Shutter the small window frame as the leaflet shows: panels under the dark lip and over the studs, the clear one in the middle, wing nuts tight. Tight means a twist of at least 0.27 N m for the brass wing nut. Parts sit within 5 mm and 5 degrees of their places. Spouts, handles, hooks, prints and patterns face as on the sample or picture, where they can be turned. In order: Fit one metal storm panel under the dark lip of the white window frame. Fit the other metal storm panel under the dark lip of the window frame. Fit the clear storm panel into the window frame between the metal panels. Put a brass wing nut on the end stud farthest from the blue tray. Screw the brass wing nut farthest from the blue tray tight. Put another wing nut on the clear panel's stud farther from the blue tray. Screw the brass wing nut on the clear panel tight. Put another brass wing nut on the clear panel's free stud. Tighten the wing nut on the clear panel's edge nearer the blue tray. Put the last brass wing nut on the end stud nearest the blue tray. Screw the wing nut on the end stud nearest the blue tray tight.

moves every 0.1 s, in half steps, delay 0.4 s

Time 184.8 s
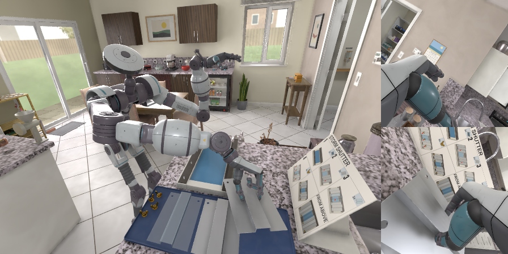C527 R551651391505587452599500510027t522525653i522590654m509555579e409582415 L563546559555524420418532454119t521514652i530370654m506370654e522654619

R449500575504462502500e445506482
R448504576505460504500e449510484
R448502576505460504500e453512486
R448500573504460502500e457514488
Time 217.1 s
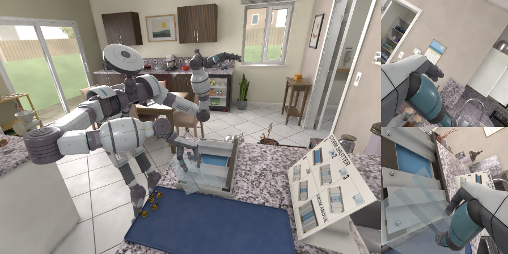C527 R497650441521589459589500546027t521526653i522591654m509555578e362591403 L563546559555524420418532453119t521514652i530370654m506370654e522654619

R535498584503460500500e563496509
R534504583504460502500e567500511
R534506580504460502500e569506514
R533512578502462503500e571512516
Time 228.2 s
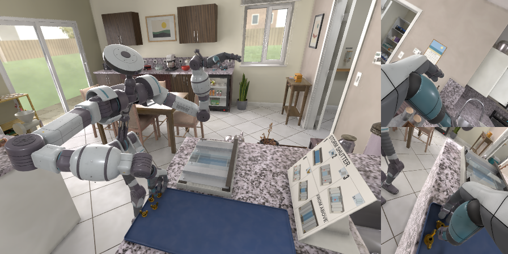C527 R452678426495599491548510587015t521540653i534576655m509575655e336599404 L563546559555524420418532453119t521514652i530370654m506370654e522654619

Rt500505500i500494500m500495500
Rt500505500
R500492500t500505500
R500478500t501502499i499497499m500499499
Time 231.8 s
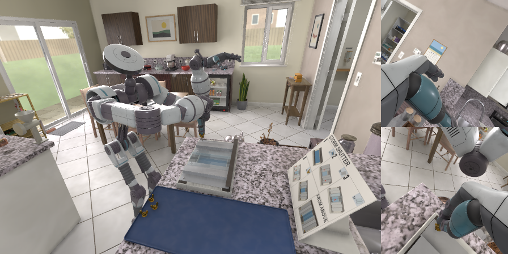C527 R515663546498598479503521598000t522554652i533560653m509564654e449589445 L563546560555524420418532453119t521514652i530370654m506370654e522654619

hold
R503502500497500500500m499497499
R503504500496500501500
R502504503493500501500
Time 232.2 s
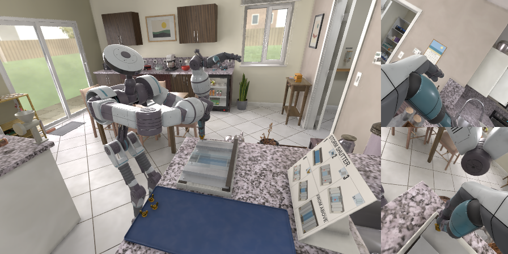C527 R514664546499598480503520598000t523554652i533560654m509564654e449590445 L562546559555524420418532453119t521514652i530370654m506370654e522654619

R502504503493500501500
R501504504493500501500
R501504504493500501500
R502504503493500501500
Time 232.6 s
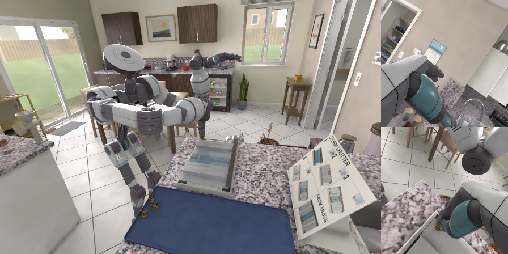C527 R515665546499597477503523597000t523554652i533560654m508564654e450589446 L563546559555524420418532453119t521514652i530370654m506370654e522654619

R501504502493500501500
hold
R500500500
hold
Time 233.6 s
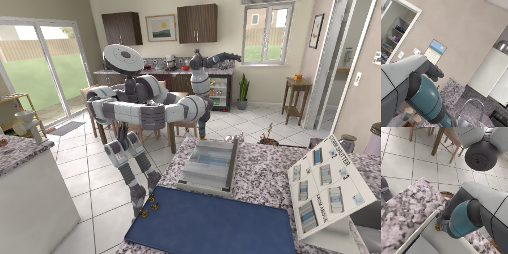C527 R515666547499595470503530595000t523554652i533560654m508564654e453586450 L563546559555524420418532453119t521514652i530370654m506370654e522654619

R500510500
R500512500i499500499
R500510500500502500500t500501500i499501500m500499500
R502506499500508500500i499499500
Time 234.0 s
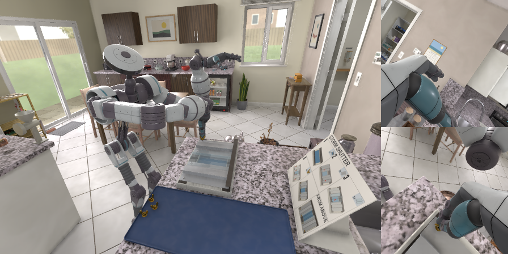C527 R515667547499595469503531595000t523554652i533560654m508564654e453586450 L563546560555524420418532453119t521514652i530370654m506370654e522654619

R502506499500516500500i500498500m500498499e496490498
R503504498502526499500t499502499i500497499
R505502496502534499500t499504498i500497499m500497498
R505504496500540500500t499505498m500496498
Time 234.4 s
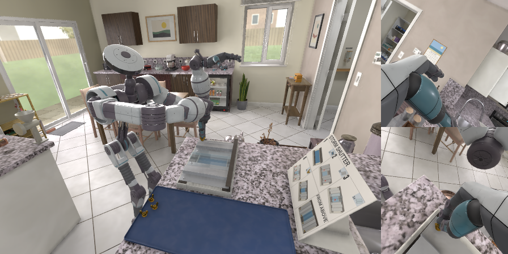C527 R515669547498595469504531595000t523554652i533562654m508564654e454587450 L563546559555524420418532453119t521514652i530370654m506370654e522654619

R506502495500540500500t500506498i499498499e494476495
R505502496500540500500t500506498i499497499m500495498
R504502495500540500500
R504502495502540499500m499495498
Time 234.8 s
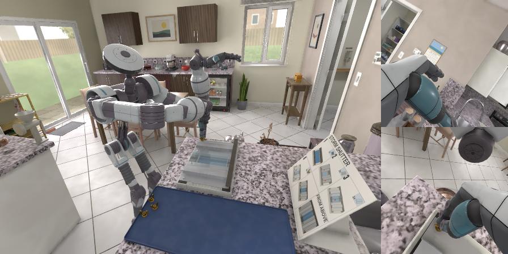C527 R516669547493595470522531593000t523554652i533559654m509564654e452584449 L562546560555524420418532454119t521514652i530370654m506370654e522654619

R504502495502538499500t499507498
R502502496500524500500
R500502497500510500500e500488503
Ri499497499
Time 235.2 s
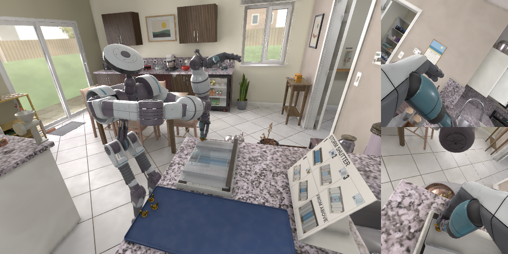C527 R516669547484595473547531583000t523554652i533559654m509564654e451580449 L563546560555524420418532453119t521514652i530370654m506370654e522654619

hold
R499504496502500499500t500505498i499498499m500496498
R497502492513500490500t500501500i500501500m500499500
R494500489524500482500t500498500i501504500m500501500
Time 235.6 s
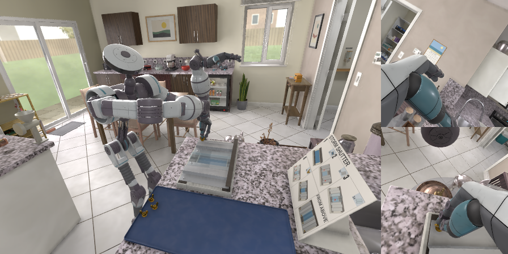C527 R517669546481595476558531575000t523554652i533559654m509564654e451578449 L563546560555524420418532453119t521514652i530370654m506370654e522654619

R489498486530500477500t499498500i501504500m500502500
R489498486532500475500t499497500i500504500m500502500
R489498486532500475500t499496501m500501500e436548433
R490498487530500477500t499492501i500505501m500502500e435550439
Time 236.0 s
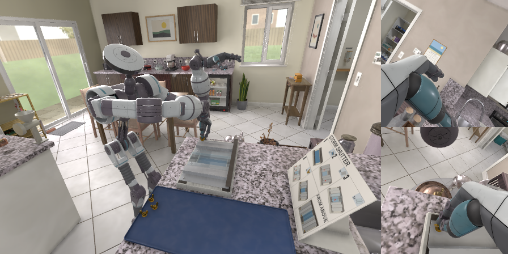C527 R517669546485597481560524576000t523554652i533559654m509564654e447580443 L563546560555524420418532453119t521514652i530370654m506370654e522654619

R489498489530500477500t498486501i501510501m500506499e436556443
R489498489530500477500t498481501i501514500m500510498e436560451
R493502491521500484500t499488501i500510500m500509499
Rt500497500i500504500m500504500
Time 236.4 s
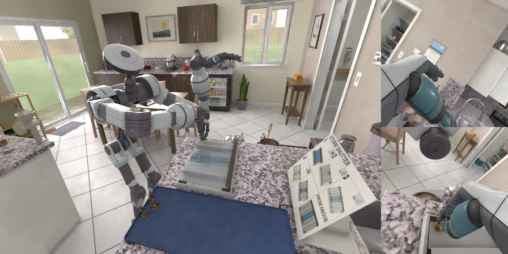C527 R515668545501600502562498579000t523553652i533565654m509568655e435590430 L563546559555524420418532454119t521514652i530370654m506370654e522654619

Rm500500501
Rt501503500
hold
hold
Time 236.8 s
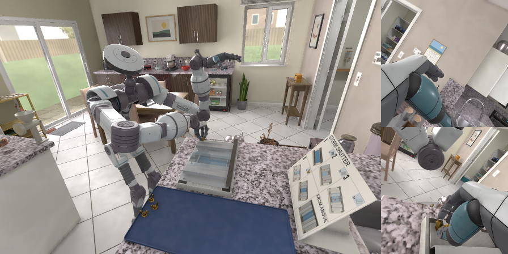C527 R514667543515597518560477577022t521536653i534578654m509578654e426598424 L562546559555524420418533454119t521514652i530370654m506370654e522654619

R495498506500496500500t500496500i500505500m500505500
R491498517500492500500t500492500i500508500m500508500
R491498530500486500500t500489500i500510500m500510500
R493498541500482500500m500507500
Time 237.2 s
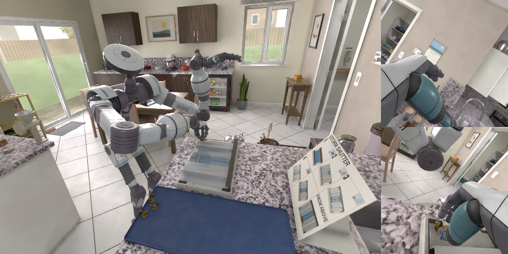C527 R515668544514597518560477577019t521538653i534578654m509578655e426598424 L563546560555524420418532453119t521514652i530370654m506370654e522654619

R507498548500476500500
R524500547500472500500
R540500532500470500500
R547502512501470502500
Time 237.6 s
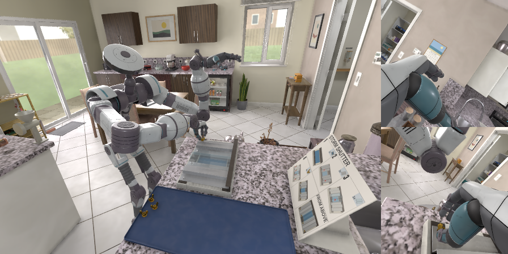C527 R513667548513597519554477581037t521529653i534587654m509587655e429598426 L562546559555524420418532453119t521514652i530370654m506370654e522654619

R541500484501470502500t499503500
R525500460500470500500t497503500
R498500451500470500500e488536494
R472502454500470500500t498498500e479526486
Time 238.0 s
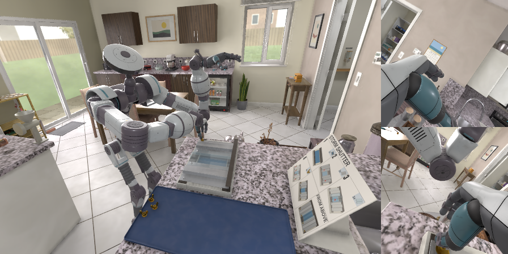C527 R518667556509597521538477590044t523524653i534589654m509589655e437605433 L563546559555524420418532453119t521514652i530370654m506370654e522654619

R451502472500470500500t499497500e479520486
R442502494500470500500e487516493
R449502522498470501500t501497501
R465502543498470501500
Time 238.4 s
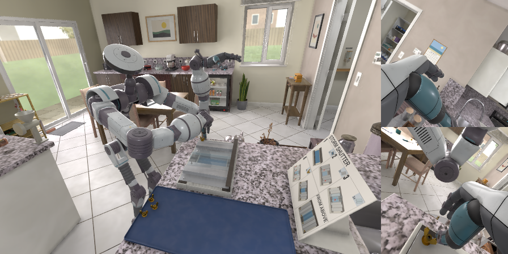C527 R521667549504597523518477596039t521530653i534589654m509589655e436613433 L563546560555524420418532453119t521514652i530370654m506370654e522654619

R491500553498470501500t502500500
R517500548500472503500t503502500
R538500529500472503500t502503499e558504561
R546502504498470501500t500504499e551500556
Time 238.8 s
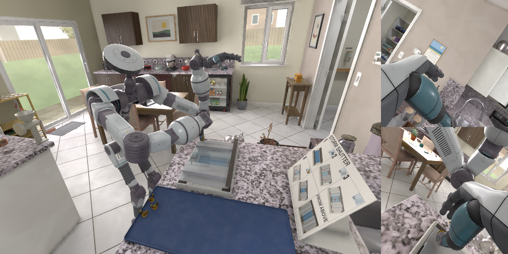C527 R510667549501597523497477597043t519525653i534589654m509589655e436617434 L562546559555524420418532454119t521514652i530370654m506370654e522654619

R542500475500470500500e538500542
R527502456500470500500t497500500e522502526
R503502445500470500500t497498501e505498506
R475502448499470498500t498497501e495496494
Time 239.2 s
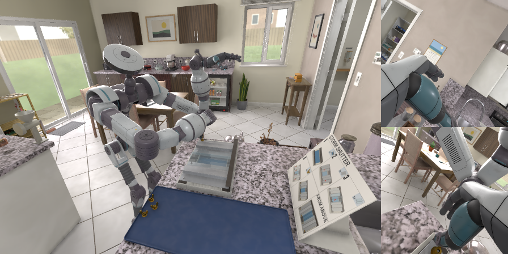C527 R513667557495597522478477595042t524526653i534589654m509589655e447618445 L563546560555524420418532453119t521514652i530370654m506370654e522654619

R451500467497470500500e491498489
R443500491498470501500t501497500e496498495
R451500518498470501500t502498500
R465500537498472501500t503500500
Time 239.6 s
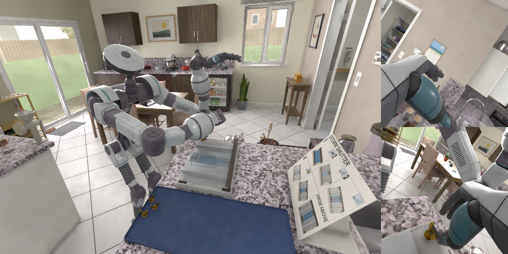C527 R516668548491597521458477588039t520529653i534589654m509589655e449619448 L563546560555524420418532453119t521514652i530370654m506370654e522654619

R491502547498470501500
R514502545498470501500t502503500
R536500527498470501500t500504500e552488574
R548500506500470500500e548482569
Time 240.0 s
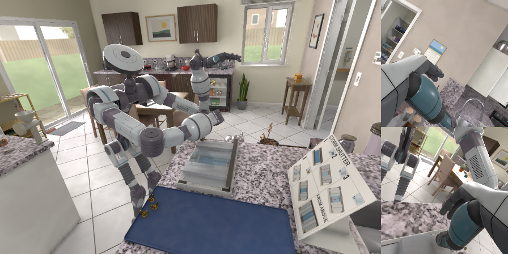C527 R506667547487597518440478577045t520524653i534589654m509589655e450619449 L562546559555524420418532453119t521514652i530370654m506370654e522654619

R546500477500470500500t496501499e536482553
R530502457500470500500e520486532
R504502446499470498500t498497500e505488506
R481502449499472498500t499496500e497492490
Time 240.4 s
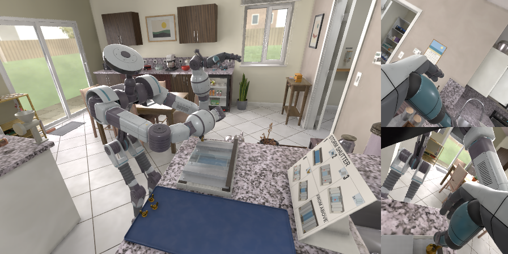C527 R509668554483597515426477563040t525529653i534589654m509589655e460617462 L562546559555524420418532453119t521514652i530370654m506370654e522654619

R481502466497482500500t501496501
hold
R510498503
R517500512t502501500
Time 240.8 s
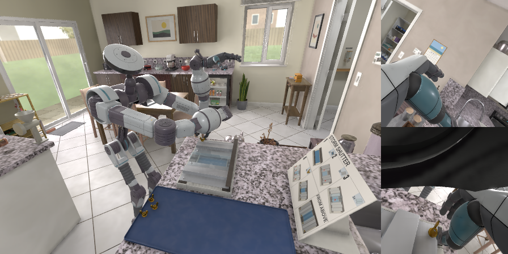C527 R513668546481597512414477545039t519529653i534589654m509589655e461615465 L563546560555524420418532453119t521514652i530370654m506370654e522654619

R518500514
R513500510t501501500
Rt500501500
R502500499
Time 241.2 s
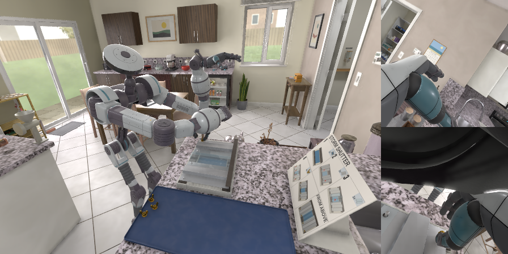C527 R512668543480597510412478541043t521525653i534589654m509589655e462615466 L562546559555524420418532453119t521514652i530370654m506370654e522654619

hold
hold
R503502498500488500500t500502500i500499500m500498500
R504504495500476500500t500506500i500495500m500495500
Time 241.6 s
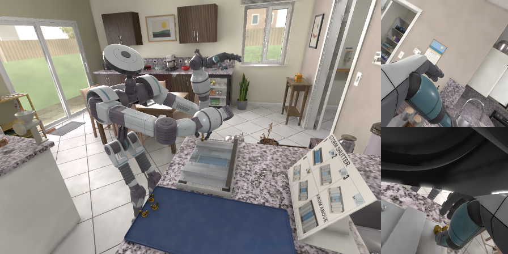C527 R514668545480597510412478541042t521526653i534589654m509589655e463615468 L563546559555524420418532453119t521514652i530370654m506370654e522654619

R505508496500470497500t500509500i500492500m500491500e519486531
R505508496499468496500t500510500i500490500m500490500e518468526
R504506495498468494500t500511500i500490500m500489500e517456525
R499506496498470494500t500510500i500490500m500494500
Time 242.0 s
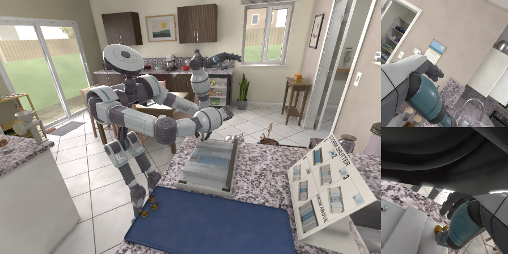C527 R515668544480597509410478536040t521528653i534588654m509588655e464615470 L562546559555524420418532453119t521514652i530370654m506370654e522654619

R498504497498480494500t500504500i500495500m500494500
Rm500499500
R502500499499500496500t500507498i499496499m500495498
R500500500t500501500i500498500m500498500
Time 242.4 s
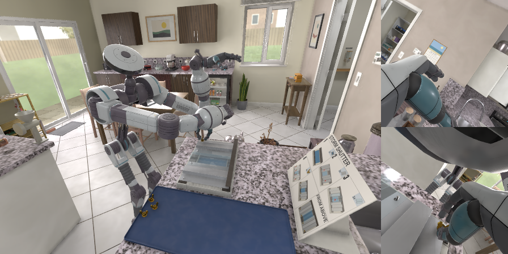C527 R516670543481598504403481516015t522540653i534576655m509575655e467608475 L563546559555524420418532453119t521514652i530370654m506370654e522654619

Rt500504499i499498499m500498499
R498500501499504498500t501508497i499497499m499495498
R500500500500518500500t501505498i499499499m500498498e495496484
R497500500500536500500t500503499m500498499
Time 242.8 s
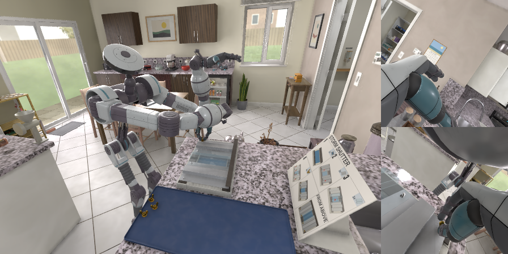C527 R515670542484599502402484510004t522546653i534570654m509571654e467608475 L563546559555524420418532453119t521514652i530370654m506370654e522654619

R496500498500566500500t500504499i500498500e467512435
R492498499502588499500t500507498i500496499m499496499
R492500499503602500500t500510497i499495499m499494498
R490500500503604500500t500511497
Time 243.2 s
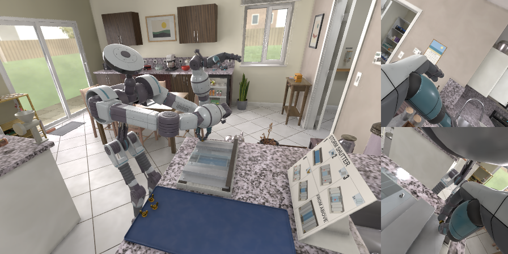C527 R515671542485599503403484518001t522548652i533569653m509570654e466608471 L563546560555524420418532453119t521514652i530370654m506370654e522654619

R491500502503604500500e410520388
R492500503502604499500t500509497m500495498e407504393
R494500505503600498500t500505498i500498499m500497499e411486405
R495500506503596498500t499502499i501500499m500498499e420468420
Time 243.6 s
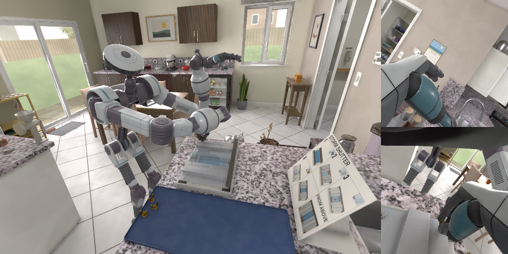C527 R514670543489599510431485571000t522548652i533568654m509570654e453613452 L563546559555524420418532454119t521514652i530370654m506370654e522654619

R496500505503582498500t499501500i501500500m500499500e439454441
R496500505503564498500t499501500
R499502506503554498500t500502499e476436476
R501502504502550499500t500501499i500501500
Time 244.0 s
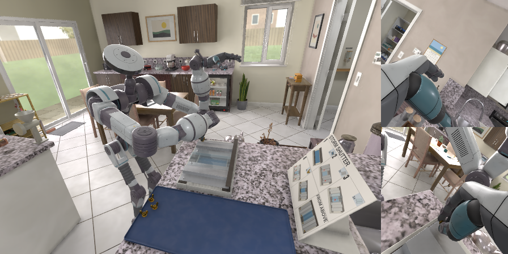C527 R513670544499599514494486599001t522548652i533568654m509570654e437610433 L562546559555524420418532454119t521514652i530370654m506370654e522654619

R500500503502548499500t500501500
R498500504500544500500i499500500e495462496
R498500504500544500500t500505499i499498500m500497499e488524491
R501502504500544500500t500504499i500498500m500497499e486576488
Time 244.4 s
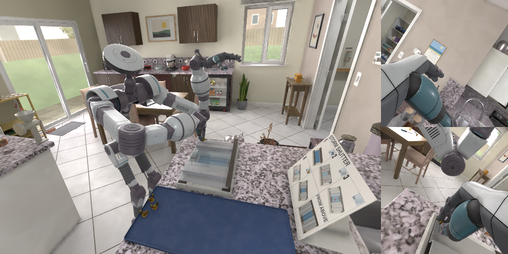C527 R513670545506599514538485591002t521547652i534568654m509570654e431596427 L563546559555524420418532454119t521514652i530370654m506370654e522654619

R502500503500546497500t501502499i500499500m500499499e487594493
R502502503500550497500t501501500i500501500e491598502
R502500503499552498500
R502500503500544500500t501500500m500499500
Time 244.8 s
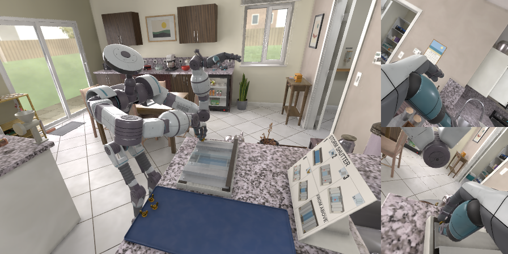C527 R513670546510599512565485575001t521547653i533568654m509569654e429597426 L563546560555524420418532453119t521514652i530370654m506370654e522654619

R502500503499532498500
R503500500499516498500
hold
hold
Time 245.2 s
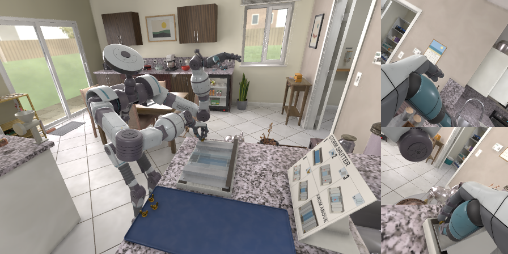C527 R513670546514599508586484549002t521546653i533569654m509570654e429613427 L562546559555524420418532453119t521514652i530370654m506370654e522654619

Rt500501500
R500502500500504500500
R501502502500518500500
R501502502498536501500
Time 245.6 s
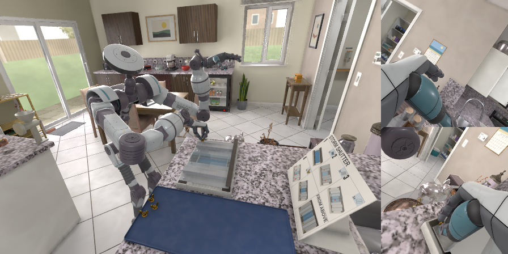C527 R514670546515599507590484540004t521545653i533569654m509570654e430615428 L563546559555524420418532453119t521514652i530370654m506370654e522654619

R502502503498558501500e542536544
R505502504500574500500m500499500
R506502505500582500500e570538577
R505502504497582500500e576534588
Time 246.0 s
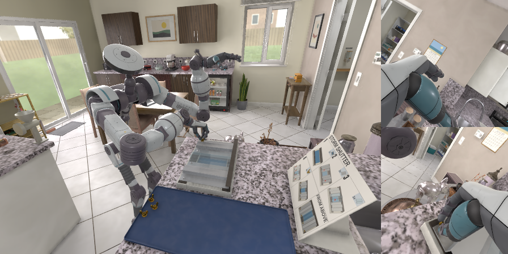C527 R514670546515599505594484529004t521545653i533569654m509570655e432618431 L562546559555524420418532453119t521514652i530370654m506370654e522654619

R507502502497582500500
R507502502497582500500e573516598
R504502502496574501500e571472584
R504500502496562501500e571410569
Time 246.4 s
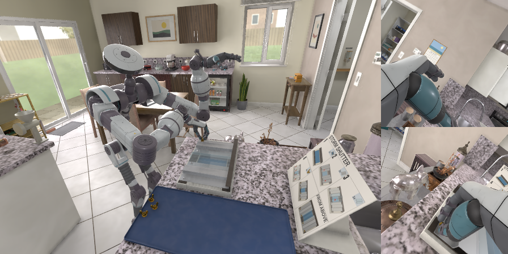C527 R515670546515599498596485477005t521544653i533569654m510571655e444626444 L562546559555524420418532453119t521514652i530370654m506370654e522654619

R506500501497556502500e568366561
R506500498498556501500e561352562
R505500496498554501500e549374566
R503500498498544501500e533416555
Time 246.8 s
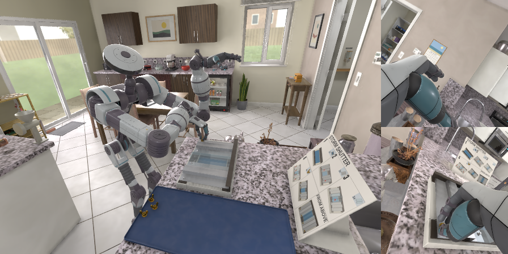C527 R516670546512599491573485433006t520544653i533569654m510572656e457622460 L563546559555524420418532453119t521514652i530370654m506370654e522654619

R503500498498532501500e520450542
R502500496498518501500
hold
hold
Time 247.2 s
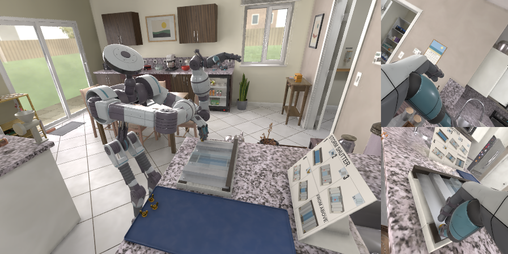C527 R516670546508599487545484412009t518542654i533569654m510574656e467598471 L563546560555524420418532453119t521514652i530370654m506370654e522654619

hold
R500502497500518500500e508476519
R502502496500538500500e515458539
R503500498500554500500e519448554
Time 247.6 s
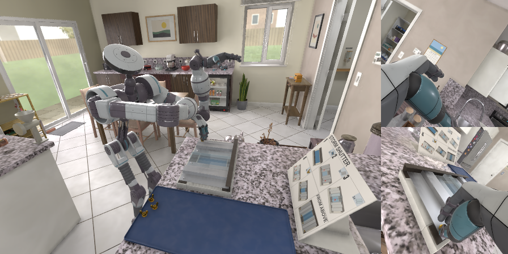C527 R517670546506599485538484409010t517541654i533569654m510574656e468595474 L563546560555524420418532453119t521514652i530370654m506370654e522654619

R502502496501560502500e516458551
R502500496501560502500e514468547
R501502494498556501500e511480540
R501502494498546501500e508488529
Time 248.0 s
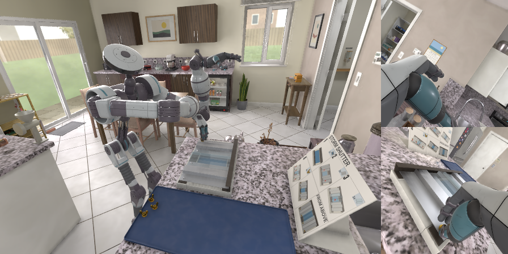C527 R517670545503599485518485403010t517541654i533569654m510574657e470588481 L563546560555524420418532453119t521514652i530370654m506370654e522654619

R498502497500532500500e506494521
R498502497500518500500
hold
hold
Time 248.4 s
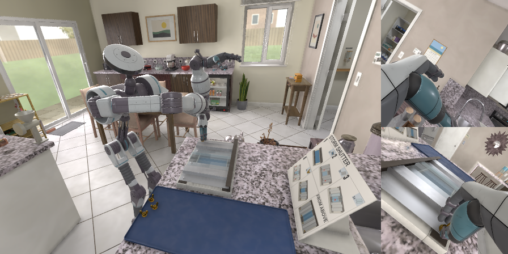C527 R517670544497599485481484403013t513539654i533569654m511576657e472583489 L563546559555524420418532453119t521514652i530370654m506370654e522654619

hold
R496502501506470501500t505503500m499497499e491518466
R494502502513436500500t500499500m500499500e480540429
R493502501521418501500i500501500m500501500e467566396
